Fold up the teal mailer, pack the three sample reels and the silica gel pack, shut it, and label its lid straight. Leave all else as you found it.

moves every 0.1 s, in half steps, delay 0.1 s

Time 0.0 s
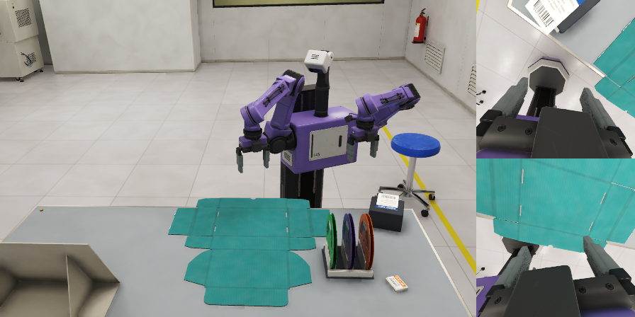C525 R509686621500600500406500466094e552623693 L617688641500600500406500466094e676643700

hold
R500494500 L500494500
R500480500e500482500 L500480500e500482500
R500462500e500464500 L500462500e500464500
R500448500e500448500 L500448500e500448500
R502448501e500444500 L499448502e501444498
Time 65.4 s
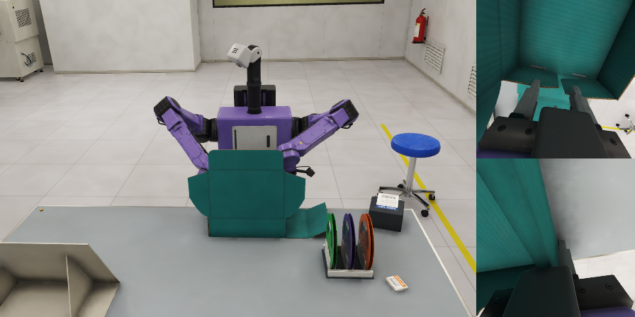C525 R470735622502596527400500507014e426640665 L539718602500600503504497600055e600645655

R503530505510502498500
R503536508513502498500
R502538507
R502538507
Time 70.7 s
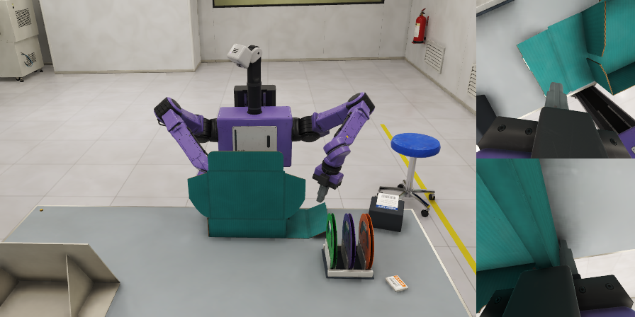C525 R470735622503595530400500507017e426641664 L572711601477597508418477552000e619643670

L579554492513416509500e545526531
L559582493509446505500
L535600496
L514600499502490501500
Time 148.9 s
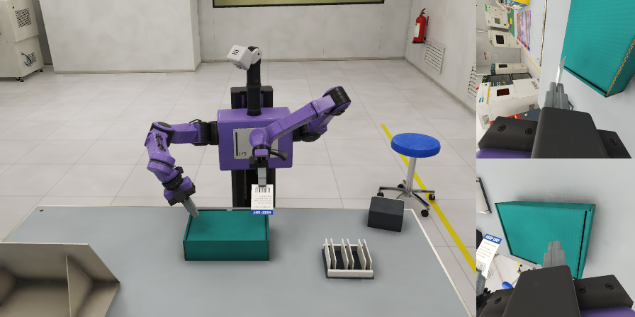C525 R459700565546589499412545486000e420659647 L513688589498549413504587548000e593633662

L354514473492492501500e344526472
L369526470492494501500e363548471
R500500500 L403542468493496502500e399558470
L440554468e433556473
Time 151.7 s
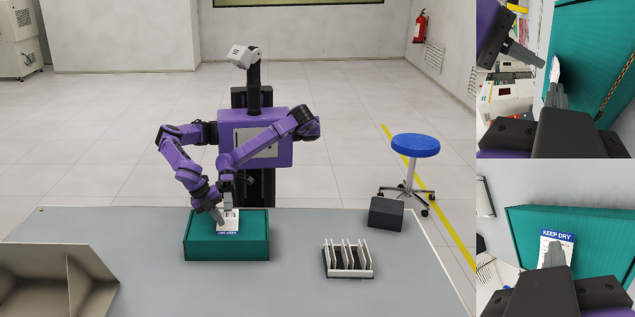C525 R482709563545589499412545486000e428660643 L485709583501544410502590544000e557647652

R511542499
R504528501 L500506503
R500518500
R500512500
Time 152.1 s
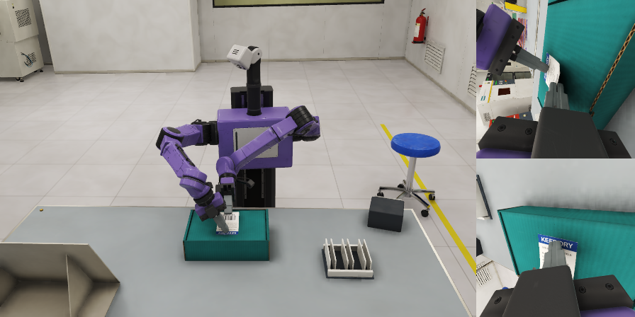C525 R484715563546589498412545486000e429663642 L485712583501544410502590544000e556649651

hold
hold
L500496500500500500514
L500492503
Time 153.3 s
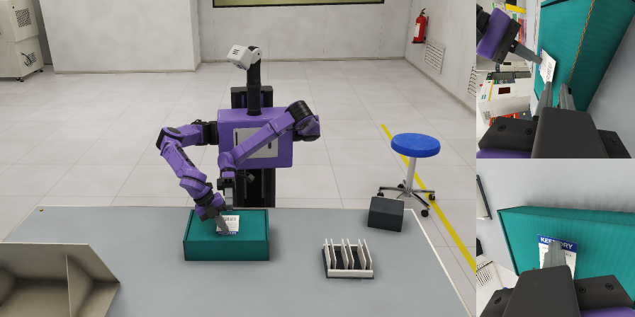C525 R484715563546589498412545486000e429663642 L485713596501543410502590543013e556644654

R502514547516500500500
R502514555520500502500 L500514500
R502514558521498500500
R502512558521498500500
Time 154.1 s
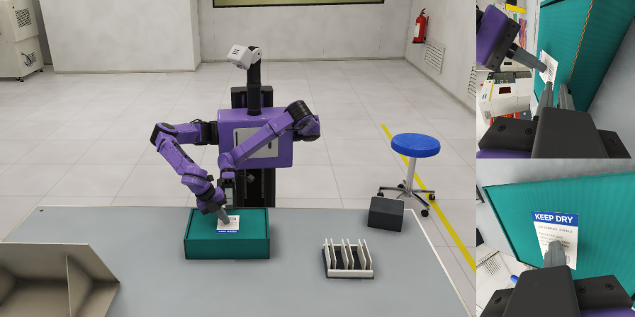C525 R485715577546588512412547494000e423660645 L485713597501542409502591543013e555644654

R501510559524498500500
R504510556523498499500
R503510542
hold
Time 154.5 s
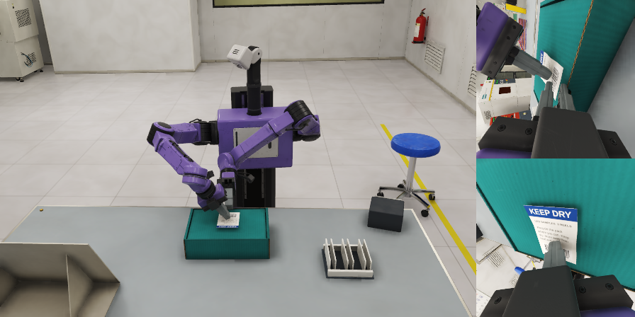C525 R485715586547586521412548498000e419660647 L485714597501543410502590543013e555644654

hold
hold
hold
hold
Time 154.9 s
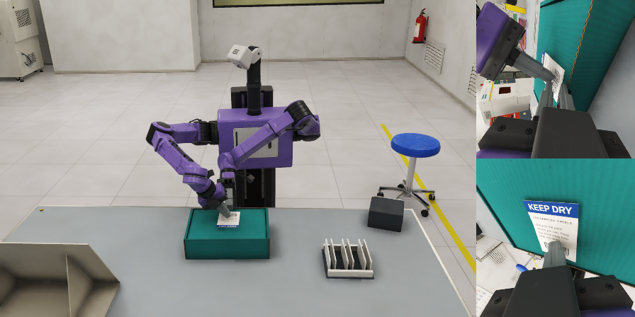C525 R485715588547585522413548499000e418659648 L485714597501543410502590543013e555644654

R499498510504498501500 L517472502506496502500
R498488517 L540436509508490507500e552460514
R500486537 L577416506512480513500e585448519
R502488549502498501500 L606418503516472522500e606450519
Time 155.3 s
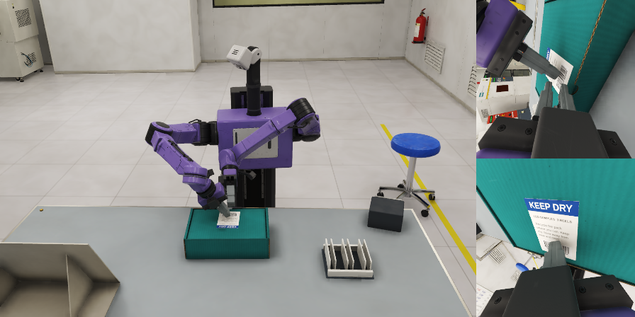C525 R485715589547585524412548499000e418659648 L489709598503545411499589545014e557642655

R501500544 L627430495520466526500e616458519
R500514524 L635440488520464528540e622468522
R501520508 L638446483520462528540e622476527
R502520501 L639448484523462528540e621486532
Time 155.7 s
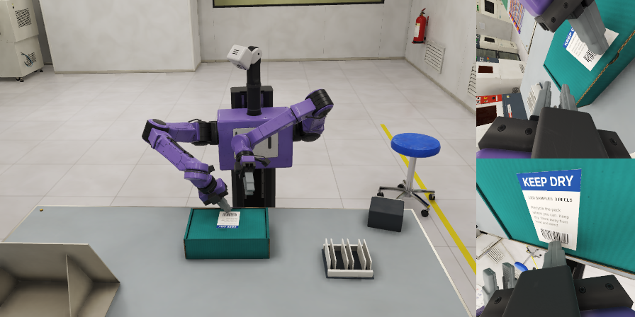C525 R485715595546585524412548499000e414658651 L508697597511555417478583552035e575635658

L641446485523462528540e617492536
L632450486522464527535e607498538
L596464488515474519500e576500529
L555482492509484511500
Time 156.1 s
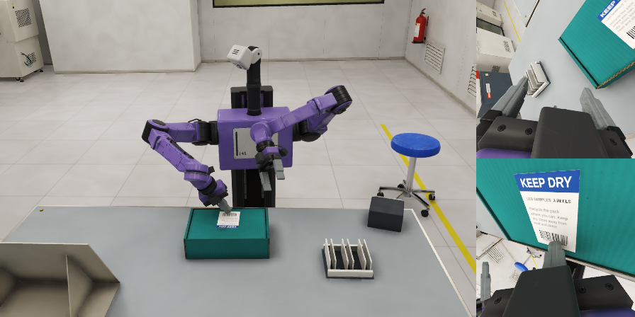C525 R485716595546585524412548499000e414658651 L530689595517566427456571554094e595633663

hold
hold
hold
L501500498
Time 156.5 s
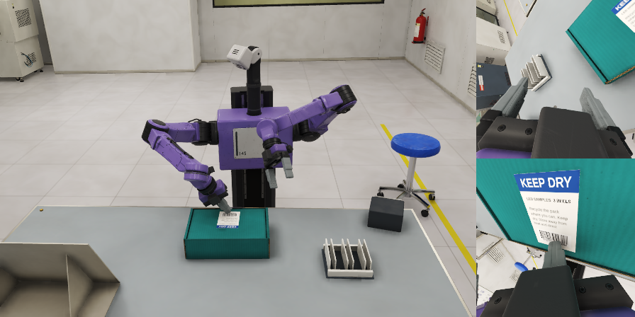C525 R485716595546585524412548499000e414658651 L534687594518569429451569554094e600633665

R489492501
R470460501
R440434498498500506500
R413424496493502508500
R394430497489504512540e459480544
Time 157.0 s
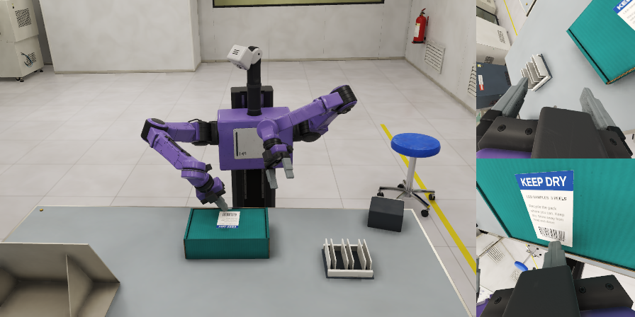C525 R481711595546586524412547499000e412656653 L534687594518569430451568554094e600633666

R382442495490504515540
R375448494488504516540
R373452493488504516540
R372450494488504516540
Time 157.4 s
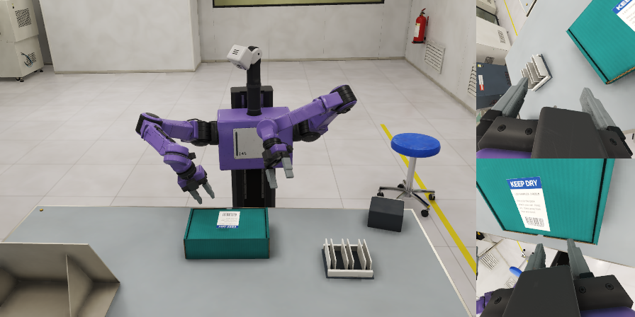C525 R464701594540590518409541498040e406653660 L534687594518569430451568554094e600633666

R374450495490504515524e470496537
R395458496491504513500
R430476497
hold
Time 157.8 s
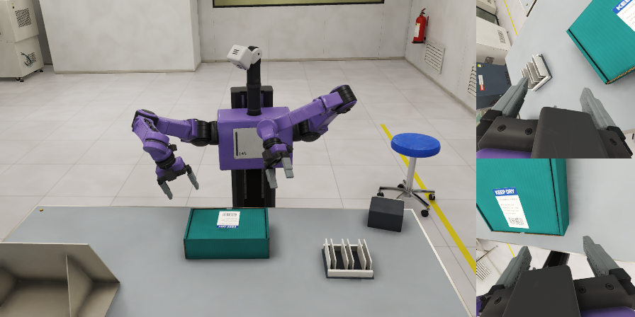C525 R444693593534594511406534498094e400652667 L534687594518569430451569554094e600633666

hold
hold
hold
hold
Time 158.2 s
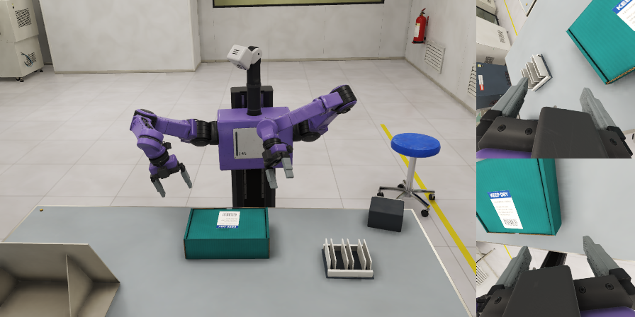C525 R440692593532594510405532498094e400652668 L534687594518569430451568554094e600633666

R500498500
hold
hold
R500500500
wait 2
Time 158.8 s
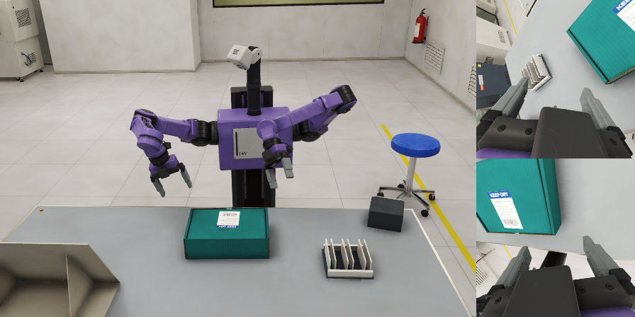C525 R440692593532594510405532498094e400652668 L534687594518569430451568554094e600633666

hold
hold
hold
hold
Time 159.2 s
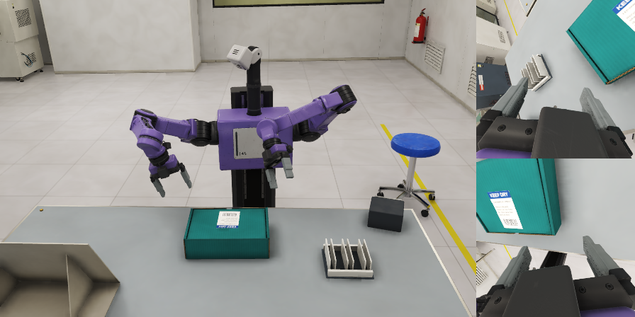C525 R440692593532594510405532498094e400652668 L534687594518569430451568554094e600633666

done
